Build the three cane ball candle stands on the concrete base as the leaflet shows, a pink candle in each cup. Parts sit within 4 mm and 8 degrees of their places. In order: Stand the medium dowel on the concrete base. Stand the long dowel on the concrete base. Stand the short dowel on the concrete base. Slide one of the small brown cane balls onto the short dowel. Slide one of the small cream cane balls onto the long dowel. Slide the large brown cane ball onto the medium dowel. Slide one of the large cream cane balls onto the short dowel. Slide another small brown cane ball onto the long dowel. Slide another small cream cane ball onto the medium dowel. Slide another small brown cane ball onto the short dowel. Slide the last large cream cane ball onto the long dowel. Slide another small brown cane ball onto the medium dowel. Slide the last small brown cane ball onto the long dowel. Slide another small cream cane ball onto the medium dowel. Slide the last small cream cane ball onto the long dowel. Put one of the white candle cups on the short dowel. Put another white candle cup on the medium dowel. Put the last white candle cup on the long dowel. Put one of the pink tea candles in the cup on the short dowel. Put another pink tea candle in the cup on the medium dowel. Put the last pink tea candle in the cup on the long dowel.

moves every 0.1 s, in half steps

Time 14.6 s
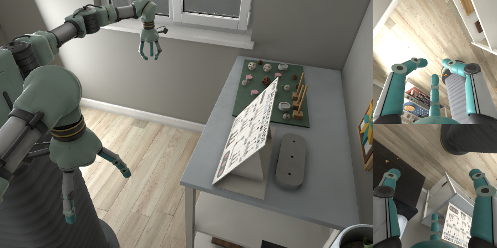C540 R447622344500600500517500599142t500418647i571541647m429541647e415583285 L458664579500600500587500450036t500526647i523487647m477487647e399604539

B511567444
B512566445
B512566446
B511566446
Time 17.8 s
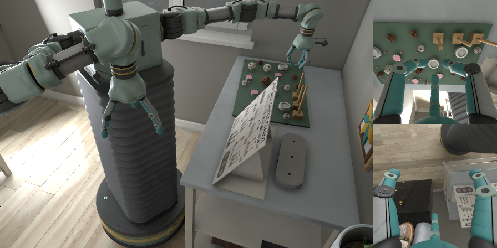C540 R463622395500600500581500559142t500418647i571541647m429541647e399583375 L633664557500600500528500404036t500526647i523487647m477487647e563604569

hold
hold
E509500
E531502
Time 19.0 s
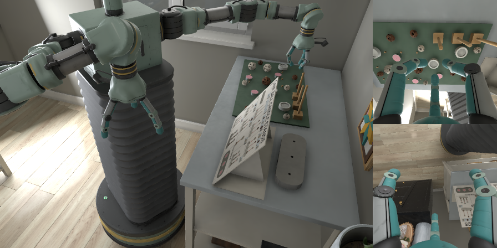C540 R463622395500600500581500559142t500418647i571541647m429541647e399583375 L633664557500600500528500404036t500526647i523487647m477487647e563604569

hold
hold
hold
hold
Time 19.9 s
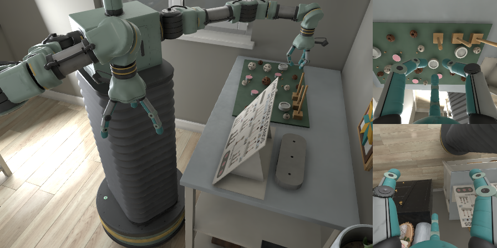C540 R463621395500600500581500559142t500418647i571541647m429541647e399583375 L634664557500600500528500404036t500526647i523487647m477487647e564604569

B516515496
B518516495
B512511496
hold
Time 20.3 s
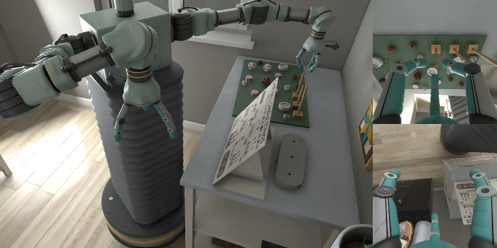C540 R473622392499600501581501558142t500418647i571541647m429541647e406583373 L645666552499600501527501404036t500526647i523487647m477487647e573604564

hold
hold
hold
hold
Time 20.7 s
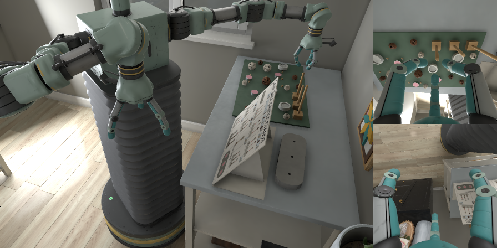C540 R468621394500600500581500558142t500418647i571541647m429541647e405583373 L641663554501600500527500404036t500526647i523487647m477487647e572604566

hold
hold
hold
hold
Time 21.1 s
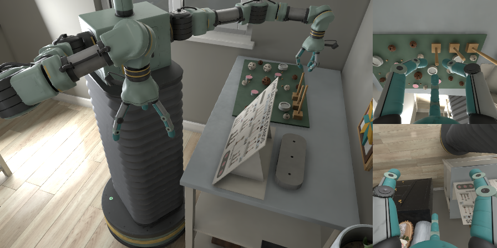C540 R471622393499600500581500558142t500418647i571541647m429541647e406583373 L643665553500600500527500404036t500526647i523487647m477487647e573604565

hold
hold
hold
L494506495t500499500i499501500m501501500
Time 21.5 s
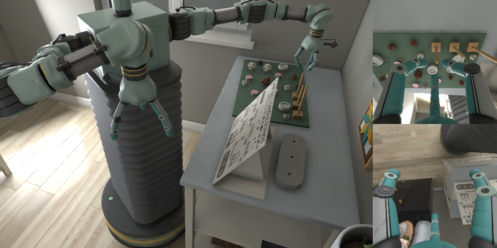C540 R470621393500600500581500558142t500418647i571541647m429541647e406583373 L642664553500600500527500404036t500526647i523487647m477487647e572604565

L489516493t500493498i491505497m509505497
L486532495t500496500i497502500m503502500
L488544497t500493498i492505497m508505497
L492554499t500487494i484509492m516509492
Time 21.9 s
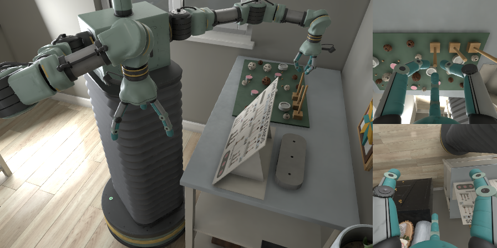C540 R470621393500600500581500558142t500418647i571541647m429541647e406583373 L641671552500600500527500404021t500519645i516491645m484491645e572605567

L494558499t500501501i502499501m498499501
L496560500
L496558502t500509504i511494505m489494505
L498552500t500504501i505497502m495497502
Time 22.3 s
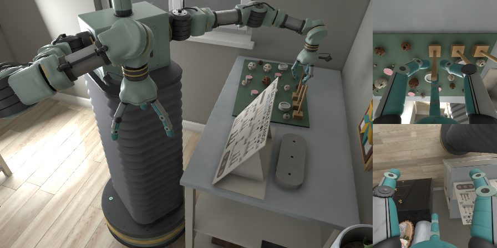C540 R470622393500600500581500558142t500418647i571541647m429541647e406583373 L641681552500600500527500404027t500522647i519489646m481489646e572607565

L496544502t500501500i501499501
L496530500
L496518500
L496508500
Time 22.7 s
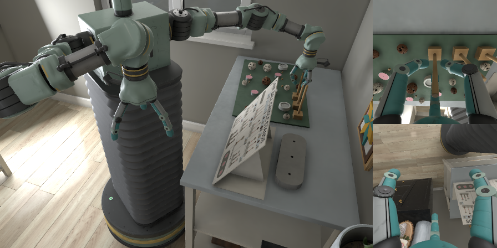C540 R470622393500600500581500558142t500418647i571541647m429541647e406583373 L641687552500600500527500404028t500522647i519489647m481489647e573609563

hold
hold
hold
hold
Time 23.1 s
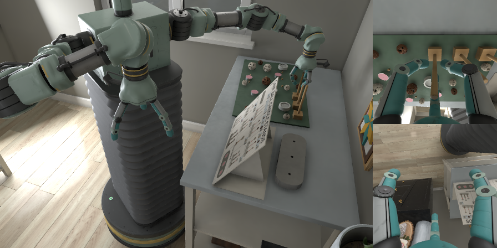C540 R470622393500600500581500558142t500418647i571541647m429541647e406583373 L641688552500600500527500404028t500522647i519489647m481489647e573610563

hold
L496494500
L494492499
hold
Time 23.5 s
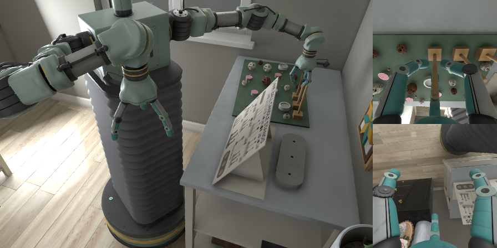C540 R470622393500600500581500558142t500418647i571541647m429541647e406583373 L641688552500600500527500404028t500522647i519489647m481489647e573609564

hold
hold
Lt500499500i499501500m501500500
L496494502t500495500i495503500m504502500
Lt500495500
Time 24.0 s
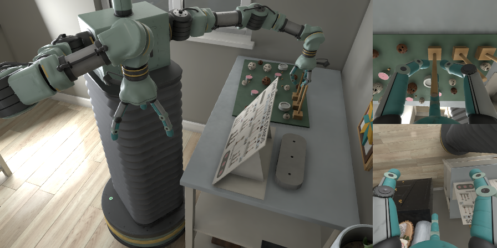C540 R470622393500600500581500558142t500418647i571541647m429541647e406583373 L640687552500600500527500404023t500519647i517490647m482490647e573609564

Lt500495500i495503500m504503500
Lt500495500i495503500m504503500
L498496500t500495500i495503500m504503500
Lt500495500i495503500m505502500
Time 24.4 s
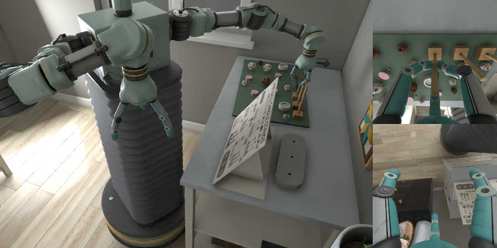C540 R470622393500600500581500558142t500418647i571541647m429541647e406583373 L641687552500600500527500404011t500513647i511494647m487493647e573609564

Lt500495500i494503499m505502500
L496496500t500495500i494503499m505502500
Lt500499499i497502498m502501499
Lt500493495i489506493m510506493
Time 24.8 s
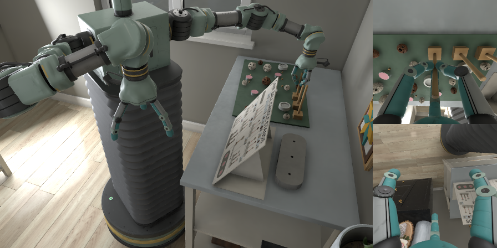C540 R470622393500600500581500558142t500418647i571541647m429541647e406583373 L641687552500600500527500404007t500511647i509495647m489493647e573609564

Lt500486491i482511487m518511487
Lt500483490i479512484m521512485
hold
Li480512486
hold
